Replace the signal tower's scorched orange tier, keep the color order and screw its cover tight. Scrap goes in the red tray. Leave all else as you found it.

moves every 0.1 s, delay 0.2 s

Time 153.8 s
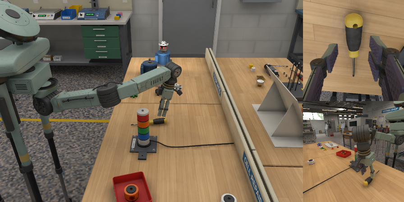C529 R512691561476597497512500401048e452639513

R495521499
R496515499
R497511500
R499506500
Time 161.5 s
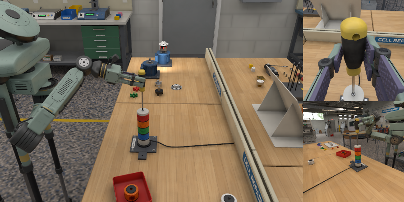C529 R488619514596529503503500400032e382650453

R500502500500515502500
R500502501500518501500
R501502501500518501500
R501502501500519501500
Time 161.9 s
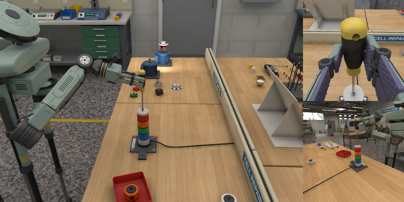C529 R488619514595529491490500400032e384641455

R501502501500519501500
R501502500500519501500
R501502500501518501500
R500502500501512501500
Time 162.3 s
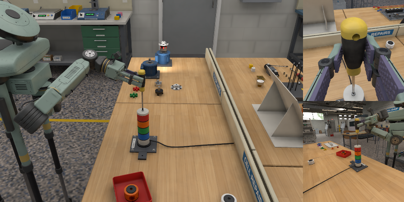C529 R489619515590529467466500406032e391626461

hold
hold
R500502499500498501500
R500499499500495501500
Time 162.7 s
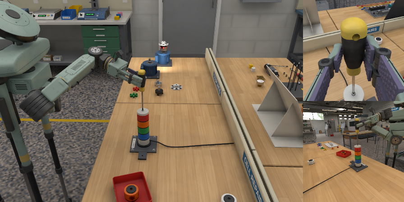C529 R489619515585530457455500411032e394622464

R500491500500496501500
R501484502500498502500
R505490511500499507500
R510504520500499512500
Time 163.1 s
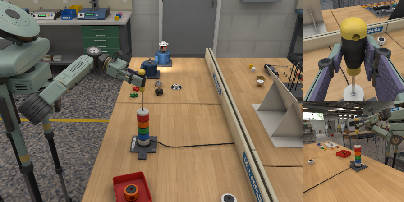C529 R489617515587531461459500409032e392623463

R512515526500499516500e537493518
R513523529501498518500e543500520
R514528528501497519500e538499521
R512528526501497519500
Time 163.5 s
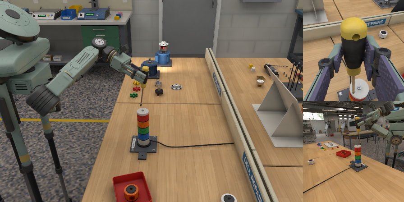C529 R493620524580548463462493408032e407619471

R510529525502497519500
R510531523502496518500
R510533521502496518500
R509534519502496519500
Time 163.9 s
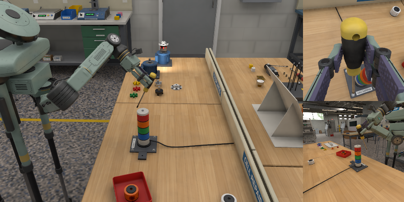C529 R498633535564569468469485406032e419618480

R507534518503495518500
R507536517503495518500e521510515
R506537516503495518500e520511515
R506537516504495518500
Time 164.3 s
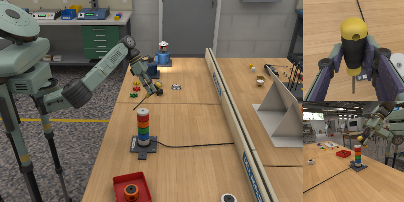C529 R502648543544586474481481404032e430622487

R506536514504495518500
R506537514504495518500
R506538515505495518500
R505538515506495518500e518518517
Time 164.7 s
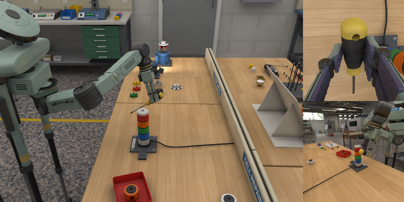C529 R505664550520596481493482402032e439630494

R505537515506495517500e515510519
R505536514506494516500e515511520
R506538514506494516500e515512523
R506540513506495516500e516518524
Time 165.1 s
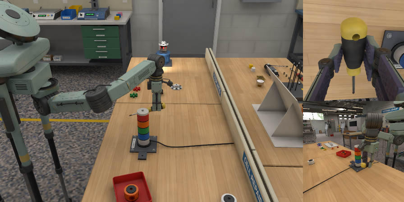C529 R507681556494599490505491401032e447636502

R504535509504497510500
R501530504502499504500
R500522501
R500515500
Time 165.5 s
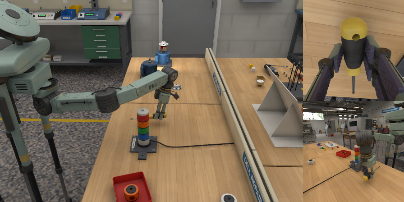C529 R509697561475597497512500401032e452644509

R500508500
R500502500
hold
hold
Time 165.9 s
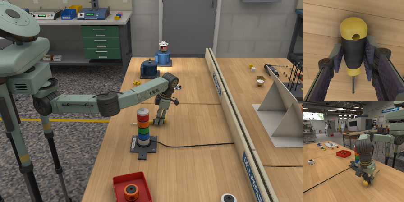C529 R509703561475597497512500401032e452647509

R500500500500500500528
hold
hold
hold
hold
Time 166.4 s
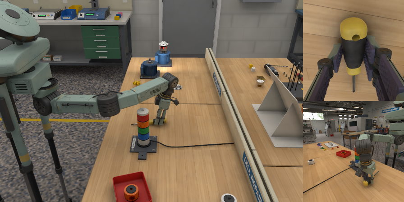C529 R509703561476597497512500401039e452647508

hold
hold
hold
R502493500
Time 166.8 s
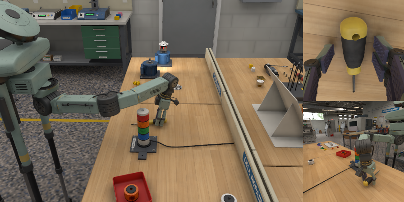C529 R509703561475597497512500401060e452647509

R505480500
R508466501500500498500e497474509
R509457501501500493500e494465505
R509455501502500488500
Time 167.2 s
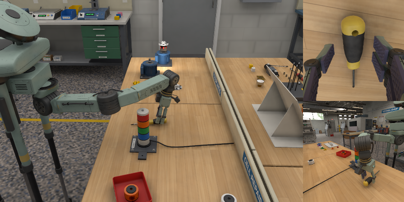C529 R511695561477597497512500401060e452641511

R508458501502500485500
R506464501502500484500e487483483
R505469501502500485500
R504479500502500490500
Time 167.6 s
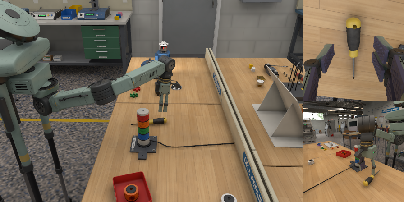C529 R515677562497600500512500401060e446630507

R502491500501500496500
hold
R500500500500500500500
hold
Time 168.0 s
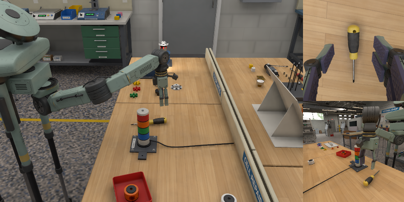C529 R516671562506600501512500401060e444627504

hold
hold
hold
hold
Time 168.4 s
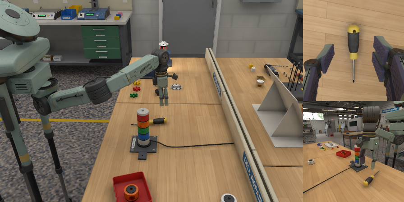C529 R516671562506600501512500401060e444627504

hold
hold
hold
hold
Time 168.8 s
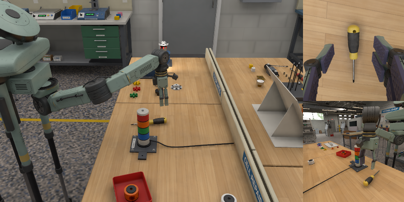C529 R516671562506600501512500401060e444627504

hold
hold
hold
hold
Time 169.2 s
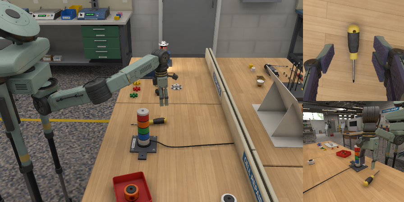C529 R516671562506600501512500401060e444627504

done
